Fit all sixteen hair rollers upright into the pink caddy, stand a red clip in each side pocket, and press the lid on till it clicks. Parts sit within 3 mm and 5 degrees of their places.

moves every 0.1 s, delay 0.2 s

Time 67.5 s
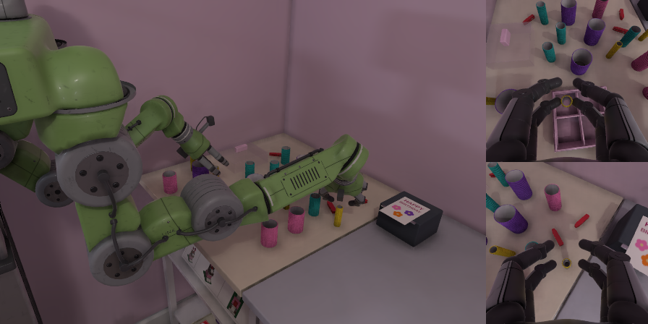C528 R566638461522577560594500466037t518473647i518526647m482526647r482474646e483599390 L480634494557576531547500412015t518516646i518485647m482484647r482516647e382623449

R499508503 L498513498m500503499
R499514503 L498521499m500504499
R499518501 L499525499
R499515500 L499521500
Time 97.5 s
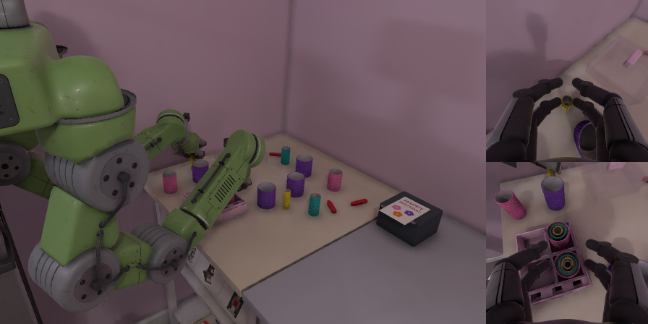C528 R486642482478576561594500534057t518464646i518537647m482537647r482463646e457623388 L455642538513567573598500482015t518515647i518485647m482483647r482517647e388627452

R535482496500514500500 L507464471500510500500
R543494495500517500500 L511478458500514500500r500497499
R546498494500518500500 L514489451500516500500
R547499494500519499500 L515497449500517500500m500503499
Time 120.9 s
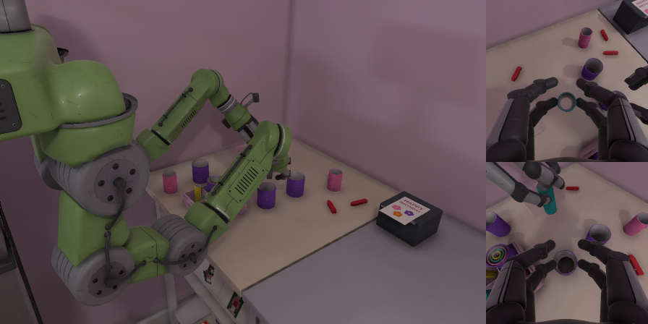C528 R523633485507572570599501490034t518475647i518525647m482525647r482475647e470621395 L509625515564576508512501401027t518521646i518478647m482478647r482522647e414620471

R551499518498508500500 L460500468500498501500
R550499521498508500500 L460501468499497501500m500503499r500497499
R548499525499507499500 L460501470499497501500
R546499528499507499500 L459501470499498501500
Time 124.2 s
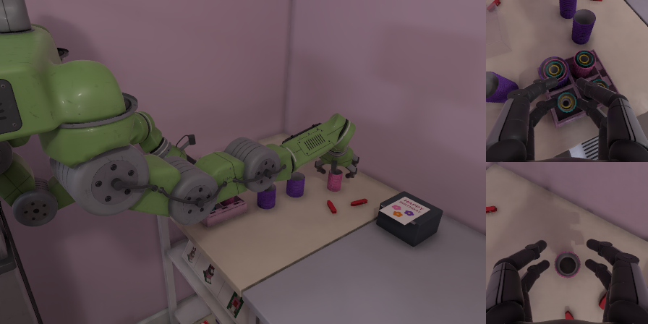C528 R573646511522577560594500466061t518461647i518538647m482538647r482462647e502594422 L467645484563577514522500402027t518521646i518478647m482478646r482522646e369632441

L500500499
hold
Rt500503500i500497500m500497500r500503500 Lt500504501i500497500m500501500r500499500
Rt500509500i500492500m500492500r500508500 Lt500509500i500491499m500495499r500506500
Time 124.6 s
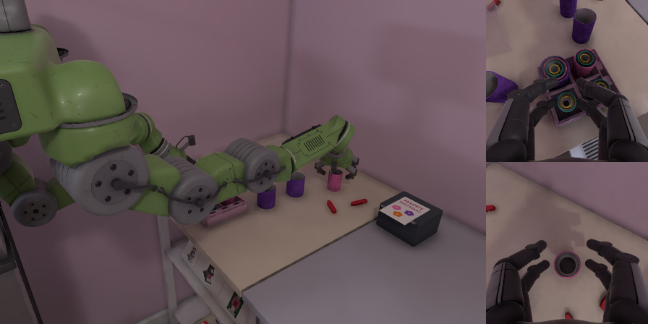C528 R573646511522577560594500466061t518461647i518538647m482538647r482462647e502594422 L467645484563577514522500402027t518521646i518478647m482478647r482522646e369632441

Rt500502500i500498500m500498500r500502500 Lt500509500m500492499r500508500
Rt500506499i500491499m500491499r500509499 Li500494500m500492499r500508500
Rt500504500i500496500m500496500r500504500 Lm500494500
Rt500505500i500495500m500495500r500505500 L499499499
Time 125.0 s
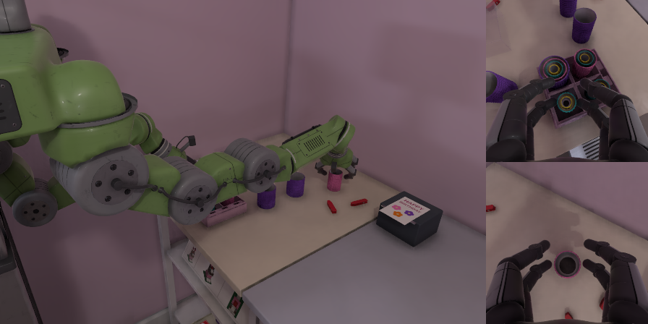C528 R573646511522577560594500466052t518466647i518534647m482534647r482466647e502594422 L467645484562577514522500402043t518530646i518471646m482473646r482527646e369632441

Rt500503500i500496500m500497500r500504500
Rt500507498i500489498m500489498r500511498
Rt500511497i500484496m500483496r500517496 L500498499
Rt500499500i500502500m500499500r500501500 L500492500
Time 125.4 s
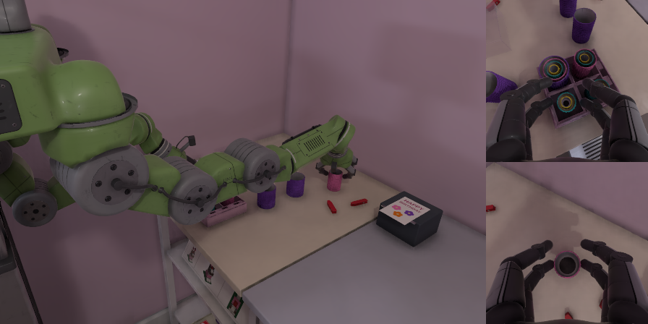C528 R573646511522577560594500466040t518472647i518528647m482529647r482471647e502594422 L467645484563577514522500402045t518531646i518469647m482469646r482531646e368632441

L502485501
Rt500494502 L508474504
R499497499i500504501 L515466509
R499488498m500498500 L522464513
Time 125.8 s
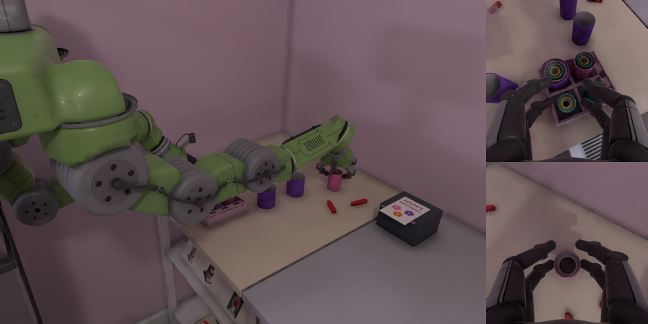C528 R573646511522577560594500466036t518473646i518525646m482529647r482472647e502594422 L468641485563577514522500402045t518531646i518469647m482469646r482531646e372630443

R497477497 L527466517500501500500
R488463491500499500500m500497500 L531469519e548493528
R477457483500498500500 L532472520500502500500e548492529
R465463476500498500500r500502499 L533474520500503499500
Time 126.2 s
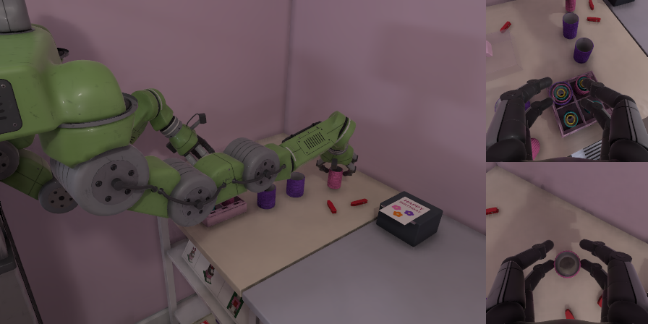C528 R573640510522577560594500466039t518473647i518528647m482529647r482471647e500594420 L478627491562577514521500402045t518531646i518469647m482469646r482531646e389626453

R457473472500497501500m500497499r500503499 L533475521500503499500
R450486471500497501500e470530477 L532476522501503500500e542485527
R447491473500496501500m500497499 L533474523501504499500
R445499476499496501500m500497499 L533475523500505499500
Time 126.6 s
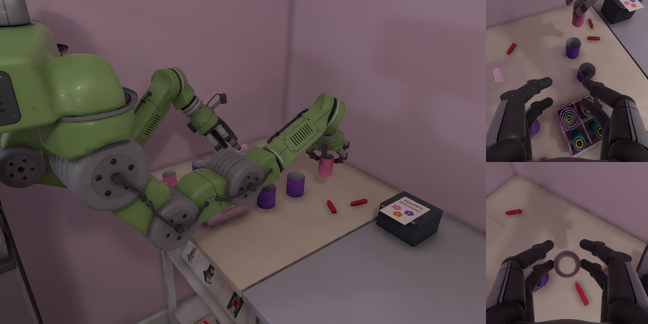C528 R558626500521576561595499468039t518473647i518528647m482528647r482471647e488602411 L492617500563577511517500402045t518531646i518469647m482469646r482531646e406619464

R444498479499496501500 L533474523500506499500
R442500481499497501500m500496499r500504499 L532475523501506499500
R441500484499496501500 L531474523501507499500
R441500487499496501500r500504500 L531474523501508499500
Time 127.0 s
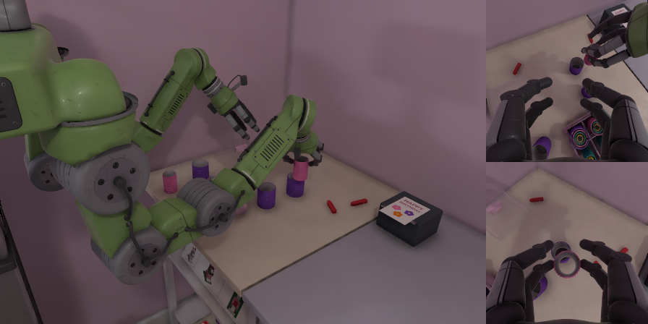C528 R536625491519576562596499472039t518473647i518528647m482528646r482471647e473612401 L506607509563577506510500400045t518531646i518469647m482469646r482531646e421608475

R440500490499496501500 L531474524501508499500
R439501492500497502500e473515485 L532475525500509499500e529469529
R439501494500497501500m500496500r500505499e476516486 L531474525500510498500
R440500497499497501500e478512488 L530474526501511498500
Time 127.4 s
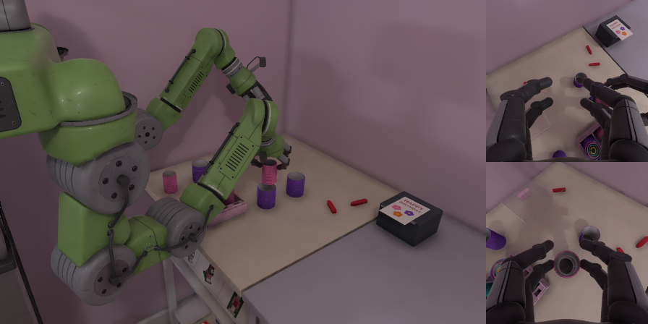C528 R509625486516576563597499477039t518473647i518528647m482528646r482471647e460617393 L521595520563578497496500400045t518531646i518469647m482469646r482531646e433594486

R440498499499496501500 L530473526501511498500
R441501499r500505499 L528475524501512499500
R443501501500497501500 L526476523501512499500
R448500502500497501500 L522479520501510498500
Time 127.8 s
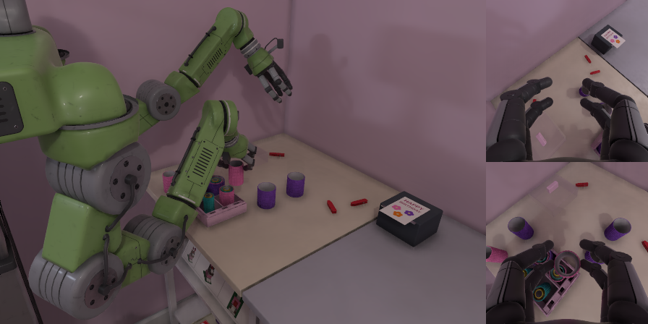C528 R488625485514576563598499480039t518473647i518528647m482528647r482472647e451621387 L532585529562577488482499402045t518531646i518469647m482469646r482531646e443575497

R454500503m500495499e492508501 L518484516501507498500
R467502502 L511490510501505499500
R482503501500499501500r500506499 L505494505
L502499502
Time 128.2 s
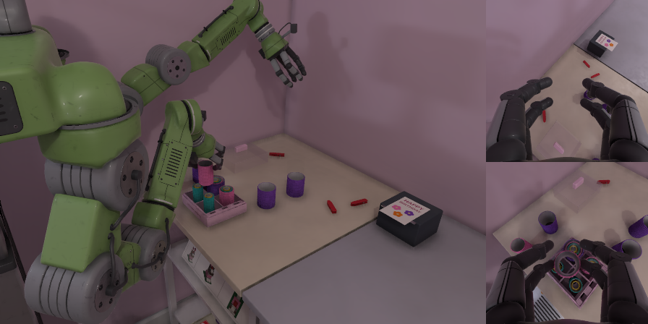C528 R468625486512576563598499482039t518473647i518528647m482528647r482472647e446623385 L540577537560577479468499405045t518531646i518469647m482469646r482531646e448555503

R498501499
Rm500495498r500506498 L500500499500500499500
hold
hold
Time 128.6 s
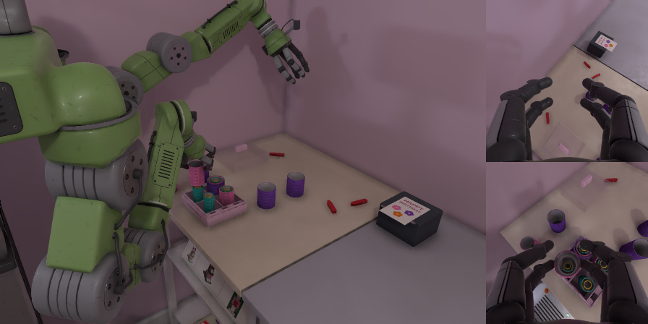C528 R465626486511577563599500483039t518473647i518528647m482528647r482472647e446624385 L541577538560577479467500406045t518531646i518469647m482469646r482531646e448554504

R500509499m500494499
R500518499
R500527498r500505499
R500531498
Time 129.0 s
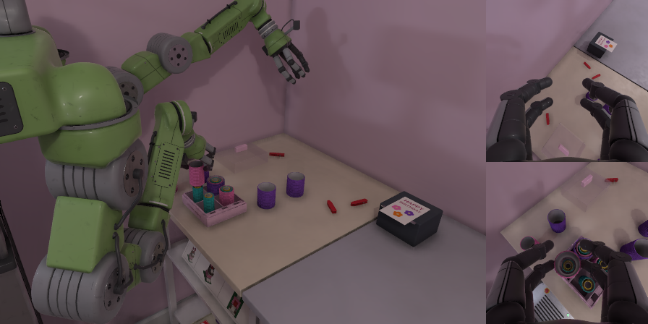C528 R465629486511577563599500483039t518473647i518528647m482528646r482473646e446625384 L541577538561576478467500406045t518531646i518469647m482469646r482531646e448554504

R499531499m500493499
R499526499
R499518499
R500510499
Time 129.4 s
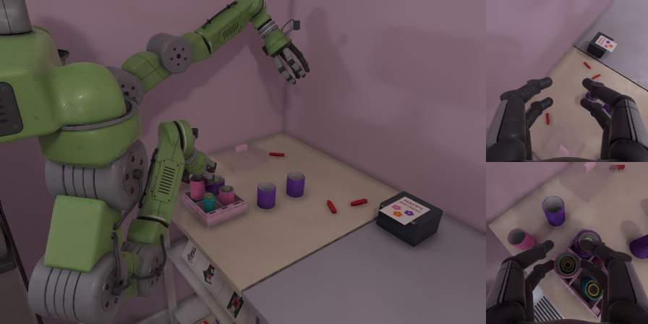C528 R465641486511577563599500483039t518473647i518528647m482528646r482472646e445630379 L542577538561576478467500406045t518531646i518469647m482469646r482531646e448554504

R500503499
hold
Rr500506499
hold
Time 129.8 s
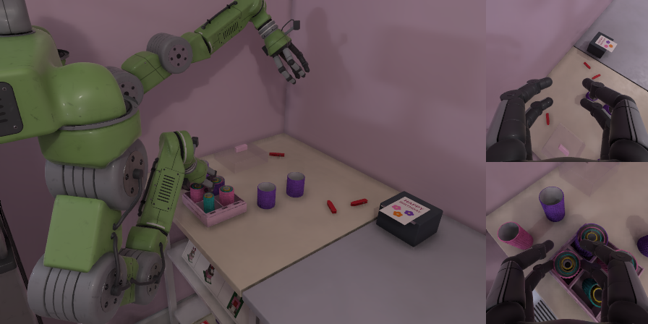C528 R465645486511577563599500483039t518473647i518528647m482527646r482472646e445631378 L541577538561576478467500406045t518531646i518469647m482469646r482531646e448554504

Rt500497500i500503500m500497499r500504499
Rt500492500i500508500m500504500r500497500
Rt500491500i500509500m500507500r500494500
Rm500508500r500493500
Rr500494500
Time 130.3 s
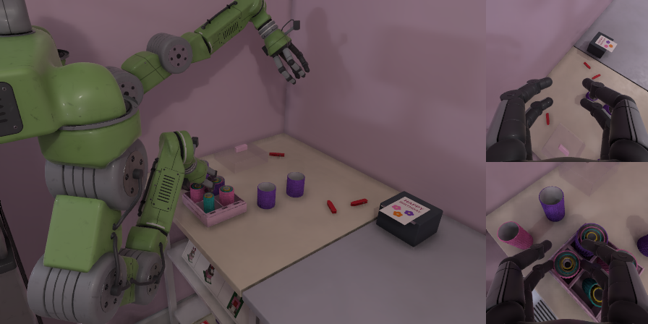C528 R465645486511577563599500483052t518466647i518533647m482530646r482469646e445631378 L541577538561576478467500406045t518531646i518469647m482469646r482531646e448554504

Rm500504500
R499497499
R500488499
R503479500
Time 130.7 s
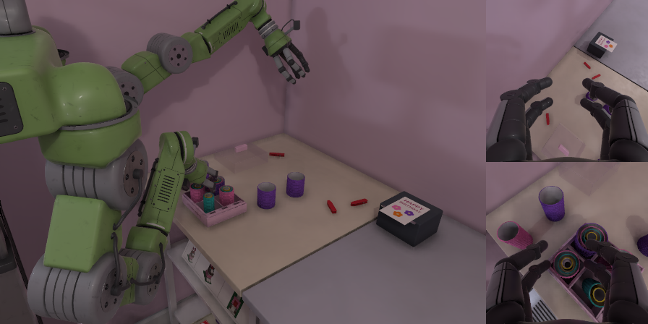C528 R465645486511577563599500483057t518463647i518536647m482536646r482464646e445631378 L542577538561576478467500406045t518531646i518469647m482469646r482531646e448554504

R517472504
R534472508
R548481510
R554491511
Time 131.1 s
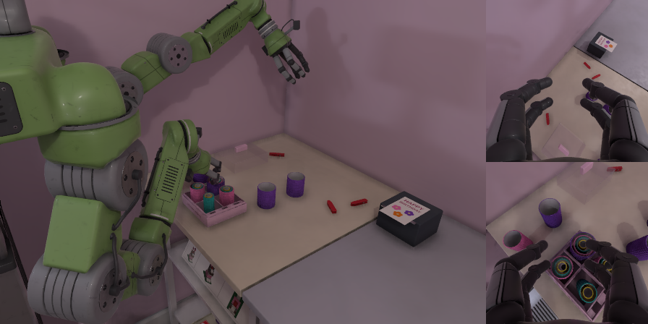C528 R472635488511577563599500483057t518463647i518537647m482536646r482464646e447626384 L541577538561576478467500406045t518531646i518469647m482469646r482531646e448554504

R556497512
R556499512
R556500512
R556500512
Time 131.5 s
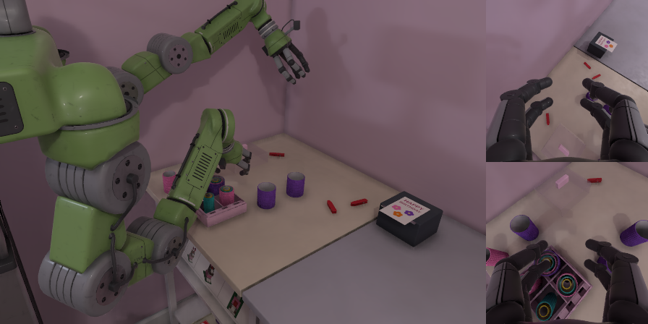C528 R495633493510577563599501483057t518463647i518537647m482536646r482464646e456622394 L542577538561576478467500406045t518531646i518469647m482469646r482531646e448554504

R556499512
R556499512
R557499513
R555500512
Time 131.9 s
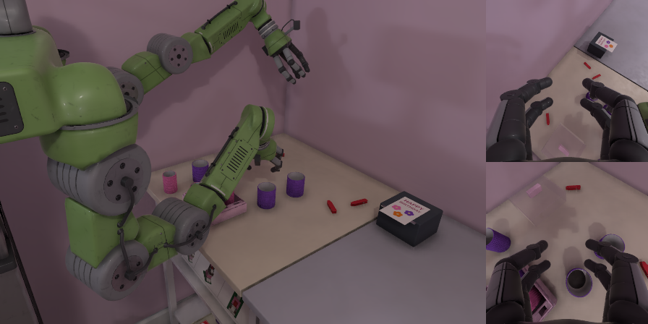C528 R518633499510577563599501483057t518463647i518537647m482537646r482464646e469617403 L542577538561576479467500406045t518531646i518469647m482469646r482531646e448554504

R547505510
R536510508
R520511504
R507508501
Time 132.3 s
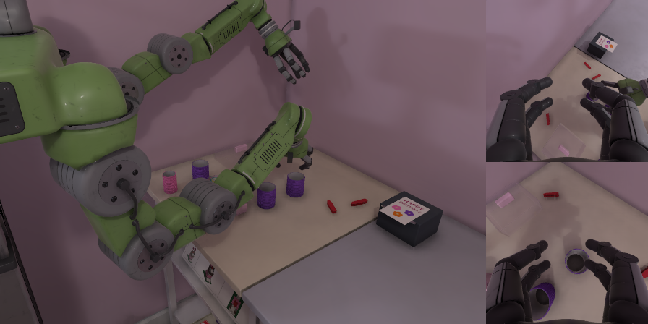C528 R538635503510577563599501484057t518463647i518537647m482537646r482464646e481611410 L542577538561576478467500406045t518531646i518469647m482469646r482531646e448554504

R500505500
hold
hold
hold
